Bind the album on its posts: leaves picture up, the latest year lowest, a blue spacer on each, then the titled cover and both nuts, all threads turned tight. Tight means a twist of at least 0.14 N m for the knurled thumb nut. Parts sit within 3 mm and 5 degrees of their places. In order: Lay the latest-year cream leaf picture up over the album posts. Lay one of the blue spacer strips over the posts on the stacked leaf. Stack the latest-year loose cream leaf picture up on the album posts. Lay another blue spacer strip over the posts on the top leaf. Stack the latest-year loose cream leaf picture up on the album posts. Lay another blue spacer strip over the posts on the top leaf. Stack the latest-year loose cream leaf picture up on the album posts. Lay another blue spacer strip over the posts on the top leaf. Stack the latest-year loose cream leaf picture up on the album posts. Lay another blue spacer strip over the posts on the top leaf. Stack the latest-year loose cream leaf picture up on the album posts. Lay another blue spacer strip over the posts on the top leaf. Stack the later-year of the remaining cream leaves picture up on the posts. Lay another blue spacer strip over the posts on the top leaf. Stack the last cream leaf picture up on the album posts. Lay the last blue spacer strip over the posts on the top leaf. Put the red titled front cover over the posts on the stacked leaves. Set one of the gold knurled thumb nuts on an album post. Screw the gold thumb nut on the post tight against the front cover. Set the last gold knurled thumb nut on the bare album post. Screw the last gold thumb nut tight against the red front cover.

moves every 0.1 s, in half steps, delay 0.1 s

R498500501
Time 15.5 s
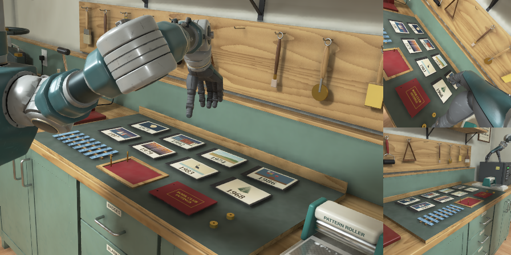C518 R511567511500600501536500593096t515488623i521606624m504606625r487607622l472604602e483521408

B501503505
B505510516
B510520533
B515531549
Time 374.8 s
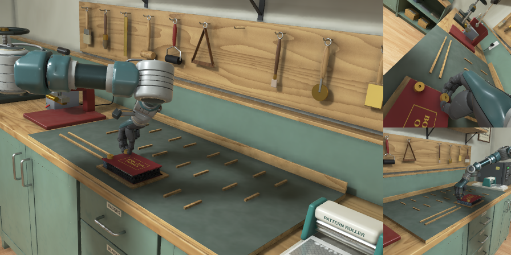C518 R454632593499600501446499584013t515534623i524562625m507562625r490542556l478542551e482550500

R495498497500552500500
R493498498500550500500t503509498
R493498498500552500500
R495498497500552500500
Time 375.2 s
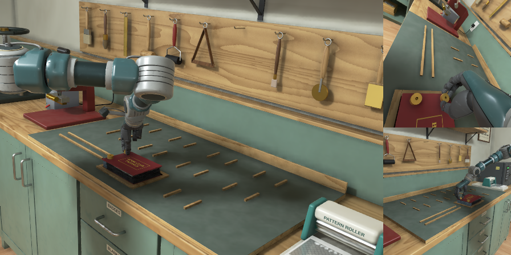C518 R454632592499600502483498599014t514534624i523563626m506563625r490543555l478542551e482549497

R495498497500554500500t503511496i499492497m500495498
R493498498500566500500t503512496m500494498e499510519
R494498500500582500500
R494496500499596498500
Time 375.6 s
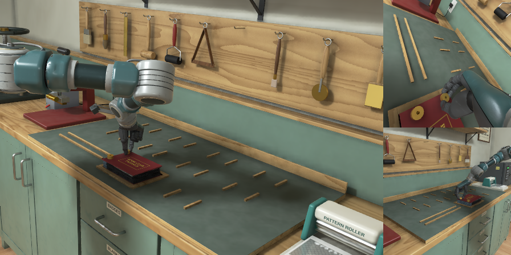C518 R454632592500600502518498598013t514535624i524563625m505563625r490543555l478542551e482550498

R494496500499604498500e487512585
R496498501499610498500
R496498501498614499500
R496498501498614499500e467520601
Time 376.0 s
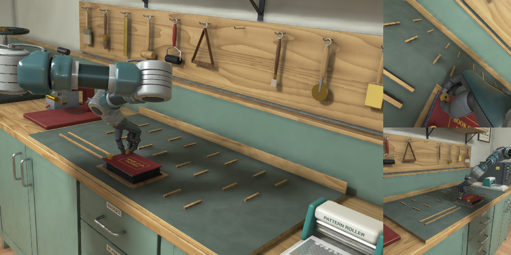C518 R453632592501600502577498564013t514535624i524563625m505563625r490543555l478542551e480553513

R496496501498614499500
R496496501498614499500
R496498501498614499500e460528570
R496496501498600499500
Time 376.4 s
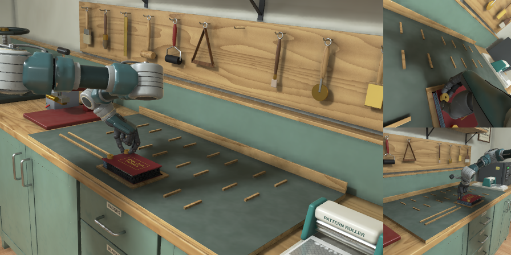C518 R453632593501600501600499491013t515535624i524563625m505562625r490543555l478542551e473558532

R496496499498568501500
R498498499500536500500
R498496499500514500500t503510497m501495498
Rt503507498i499494499m501497499
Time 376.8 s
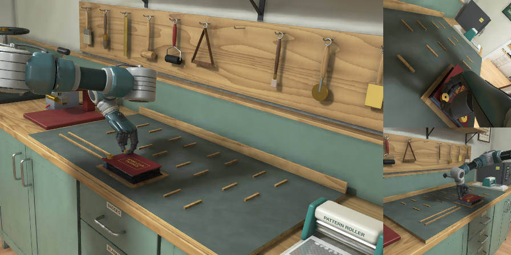C518 R453632593501600499582498443013t515535624i524563625m505562625r490543555l478542551e468562539

hold
hold
Rt501507498m500496498
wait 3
R496496501t501504499i499496499m500498499
R496494499500498500500t500501500i500499500m500499500
R496494499500492500500t500499500i500501500m500501500
R498496499500486500500t500498500i500501500m500501500
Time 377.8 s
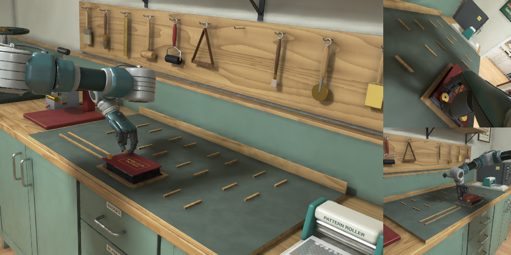C518 R453632593501600499582498443015t515534624i524564626m506564626r490543555l478542551e468562539

R498498499500476500500t500497500i500502500m500502500
R498498499500464500500t500497500i500502500m500502500
R499498496500440500500t500493500i499505499m500507499r500499502l500499501e519478474
R499498496500418500500t500493500m500507499r500498506l501498505
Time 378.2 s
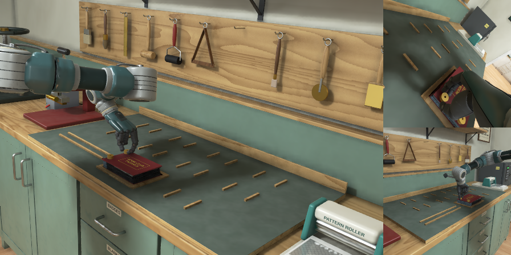C518 R452632593501600499590498456020t515531624i525566626m506566626r490543555l478542551e469561538

R498498494500406500500m500504499r500499504l500499504
R498498494500404500500m500499500r500498504l500500504
R498498494500404500500i500499500r500499505l501499504e536476421
R497500497500402500500i500499500l501499504
